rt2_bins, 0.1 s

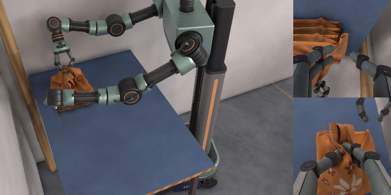R 647 -23 173, -19 62 -76, 96 29 -1, 0, tips 0 -5 143, 12 7 149, -12 16 144. L 709 132 106, 16 -70 -70, 98 22 0, 29, tips 0 24 145, 12 -22 146, -12 -23 147. Base. Camera 437 1337 1201, -11 -72 -68, -99 15 0

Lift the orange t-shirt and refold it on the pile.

0 128 127 129 129 128 128 255 128 128 128 128 128 128 128 128 128 131 123 128 128 128 128 195 128 128 128 128 128 128 128 128 128 128 128 128
